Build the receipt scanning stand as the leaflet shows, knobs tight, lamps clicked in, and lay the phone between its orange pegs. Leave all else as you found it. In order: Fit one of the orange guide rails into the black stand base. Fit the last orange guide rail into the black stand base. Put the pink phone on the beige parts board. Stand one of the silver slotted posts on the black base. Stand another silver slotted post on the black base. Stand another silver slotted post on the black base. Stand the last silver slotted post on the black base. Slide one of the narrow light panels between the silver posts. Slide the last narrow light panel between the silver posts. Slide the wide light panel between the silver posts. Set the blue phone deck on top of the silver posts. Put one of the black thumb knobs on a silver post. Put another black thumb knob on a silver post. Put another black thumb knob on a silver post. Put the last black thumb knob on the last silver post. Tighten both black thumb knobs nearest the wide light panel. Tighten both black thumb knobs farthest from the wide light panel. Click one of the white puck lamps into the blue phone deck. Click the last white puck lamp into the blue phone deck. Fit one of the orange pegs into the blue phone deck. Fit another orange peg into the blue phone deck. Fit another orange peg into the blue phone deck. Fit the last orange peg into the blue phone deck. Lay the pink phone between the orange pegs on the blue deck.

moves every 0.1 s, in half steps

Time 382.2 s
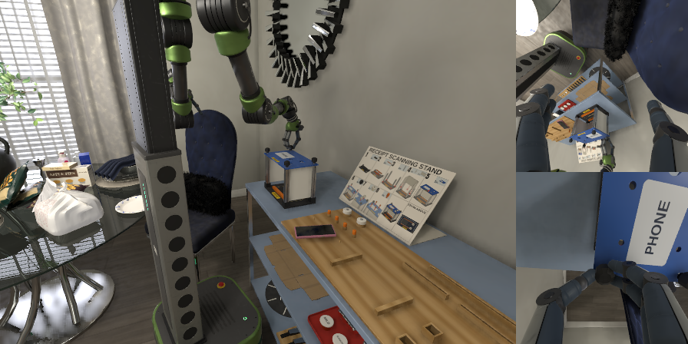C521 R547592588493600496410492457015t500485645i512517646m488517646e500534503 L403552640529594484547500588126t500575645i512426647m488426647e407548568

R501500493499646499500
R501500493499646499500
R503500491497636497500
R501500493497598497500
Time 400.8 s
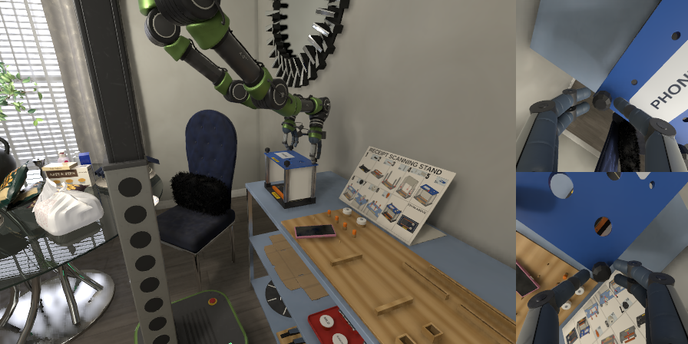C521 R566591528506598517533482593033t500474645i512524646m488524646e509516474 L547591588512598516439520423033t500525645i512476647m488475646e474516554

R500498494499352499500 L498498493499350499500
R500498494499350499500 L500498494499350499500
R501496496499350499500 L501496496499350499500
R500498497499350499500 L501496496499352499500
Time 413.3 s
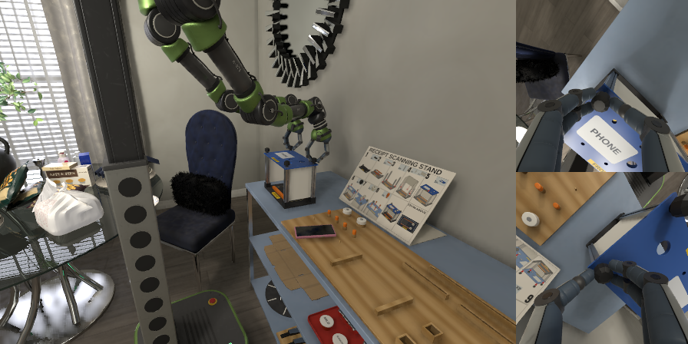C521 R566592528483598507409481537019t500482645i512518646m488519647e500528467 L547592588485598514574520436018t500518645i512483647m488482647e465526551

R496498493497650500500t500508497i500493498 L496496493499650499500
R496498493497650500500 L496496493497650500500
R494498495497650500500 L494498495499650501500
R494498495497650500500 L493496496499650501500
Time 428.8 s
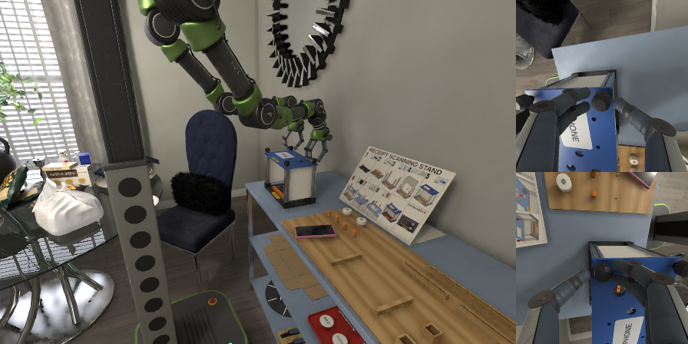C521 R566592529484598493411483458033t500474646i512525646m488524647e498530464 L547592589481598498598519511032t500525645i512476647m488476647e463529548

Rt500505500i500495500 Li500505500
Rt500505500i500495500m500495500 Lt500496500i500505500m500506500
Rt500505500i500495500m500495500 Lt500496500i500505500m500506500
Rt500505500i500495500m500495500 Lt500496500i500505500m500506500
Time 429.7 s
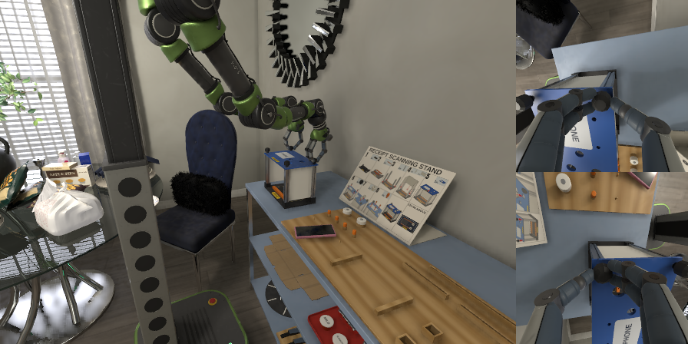C521 R566592529484598493411482458017t500482645i512516646m488516646e498530464 L547592588481598498598519511018t500518645i512484646m488484647e463529548

Rm500480492 Li500520491m500521491
Ri500481492
Rt500523489m500480491
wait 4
L497494497
hold
R497496497
hold
hold
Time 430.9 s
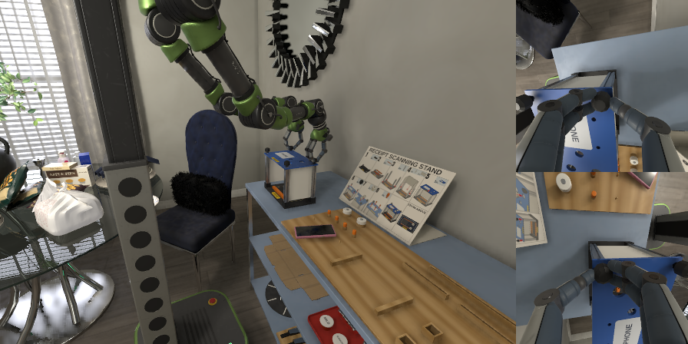C521 R566592529484598493411482458016t500483644i512516646m488516646e498531464 L547592589481598498598519511016t500517644i512484646m488484647e463529548

R497496497500520500500 L497496497500520500500
R498496496500546500500 L498496496500544500500
R500498494500580500500 L497496494500578500500
R498498493500608500500 L497496494500606500500
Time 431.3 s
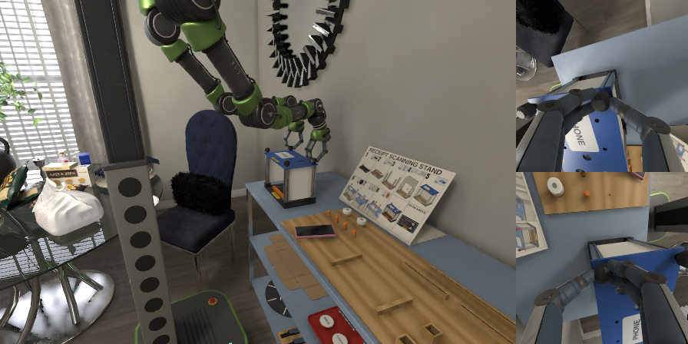C521 R566592529483598496405482475016t500483644i512516646m488516646e498530464 L547592588481598502598519493016t500517644i512484646m488484647e463529549

R498498493500628500500 L496498493500626500500
R498498493499636499500 L496498493500634500500
R498498493499640499500 L496498493500638500500
R497498494499642499500 L496498493499638501500
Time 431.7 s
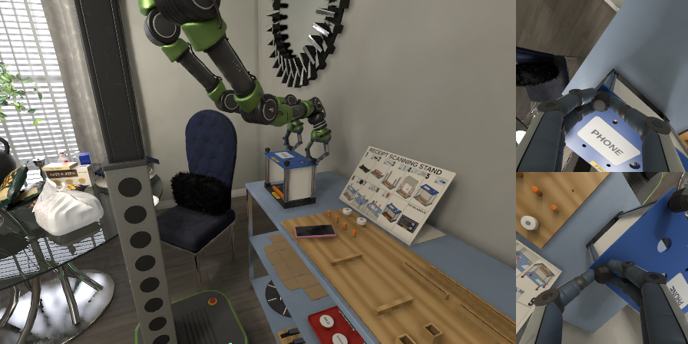C521 R566592529483598508411482541016t500483644i512516646m488516646e500527468 L547592588486598514572520433016t500517644i512484646m488484647e465526551

R496498493497642500500 L496498493499638501500
R496498493497642500500 L494498495499638501500
R496498493497640500500 L493498496499638501500
R494498495497640500500 L493498496499638501500
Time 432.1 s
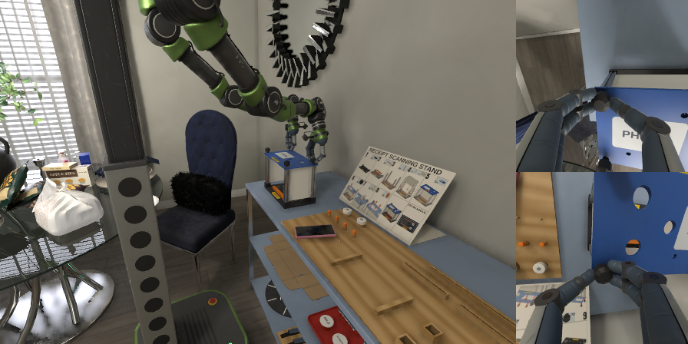C521 R566592528493598517464482591016t500483644i512516646m488516646e504521472 L546593588498598520508520402016t500517644i512484646m488484647e470521553

R494498495497640500500 L493498496499638501500
R493498496499638501500 L491498497499636501500
R493498496499620501500 L493498499499618501500
R494498495499598501500 L493498499499594501500
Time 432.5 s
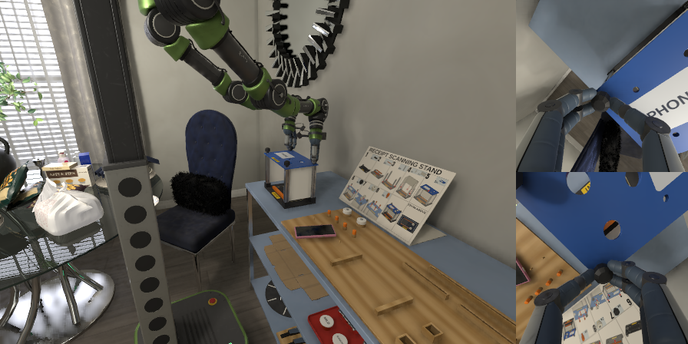C521 R565593528506598517533482593016t500483644i512516646m488516646e509516474 L546593588512598516442520421016t500517644i512484646m488484646e474517554

R496498496499562501500 L494498497499560501500t500478490
R496498496500534500500
L497498497501514501500
hold
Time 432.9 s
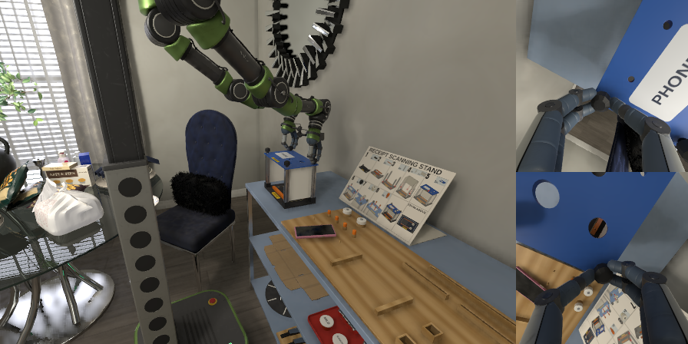C521 R565593528510599514557483580016t500484644i512516646m488516646e510515474 L546593588515598512424519438016t500517644i512484646m488484646e475515554

hold
Rt500522490i500480491m500479491
hold
hold
R497498497500520500500 L496498499501520499500
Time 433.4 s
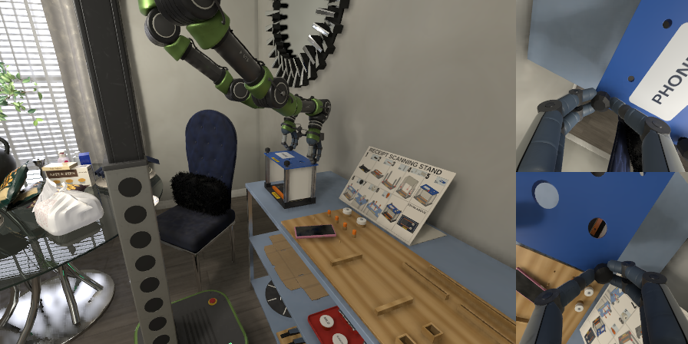C521 R565593528510599514557483580016t500483644i512516646m488516646e510515474 L546593588514598512423519439016t500517644i512484646m488484646e476515554

R497498497500542500500 L496498499501542499500
R496498499500574500500 L494498500500574500500
R494498500500598500500 L494498500500598500500
R494498500500600500500 L494498500500600500500
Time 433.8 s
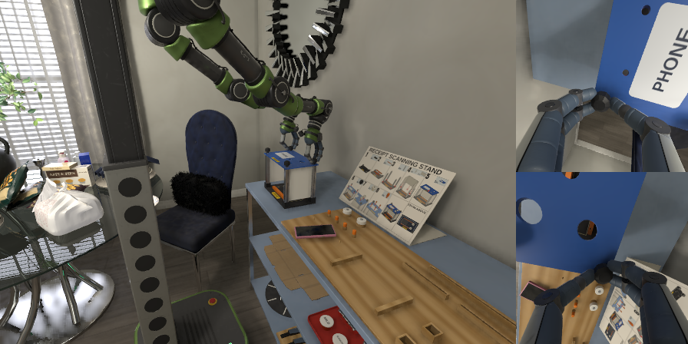C521 R565593529514598510579483559016t500483644i512516646m488516646e511514474 L546593588518598507408519465016t500517644i512484646m488484646e476515553

R496498499500586500500 L494498500500586500500
R496498499500556500500 L494498500500556500500
hold
hold
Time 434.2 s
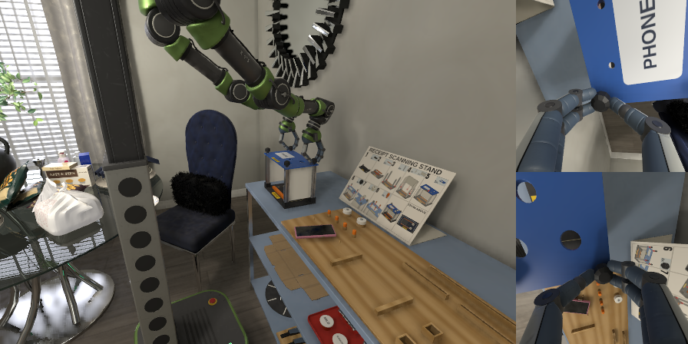C521 R565593529517599504595483527016t500483644i512516646m488516646e511516472 L546593588519598500402519500016t500517644i512484646m488484646e475516552

hold
R496498496501502501500
hold
L496498499500502500500
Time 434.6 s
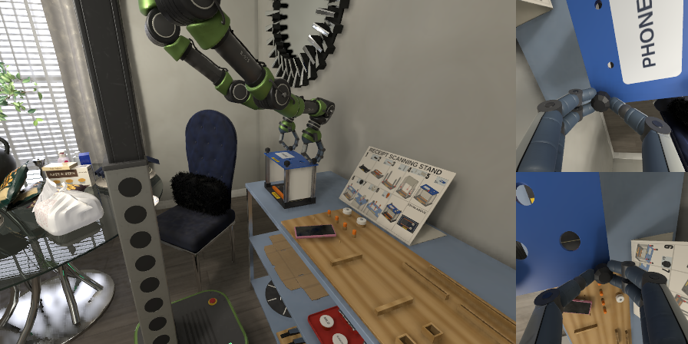C521 R565593529516599504595483525016t500483644i512516646m488516646e511516472 L546593588519598500402519502016t500517644i512484646m488484646e475516552

hold
hold
hold
R497498497499520499500 L496498499501520499500
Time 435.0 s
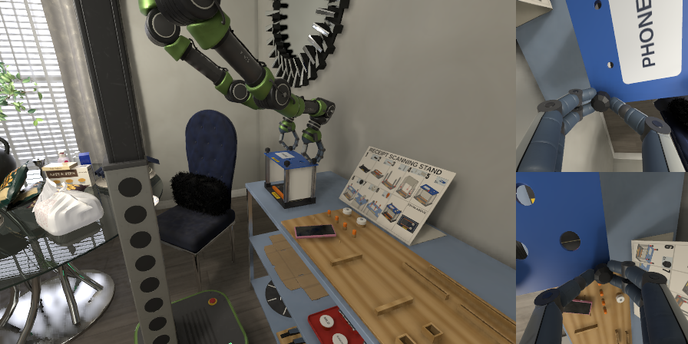C521 R565593529516599504595484525016t500483644i512516646m488516646e511516472 L546593588519598499402519503016t500517644i512484646m488484646e475516552

R496498499499544499500 L496498499501542499500
R497498500500576497500 L496498502501574499500t500479491i500521490m500521490
R497498500501598499500 L497496503500598500500
R497498500501600499500 L497498503501600501500
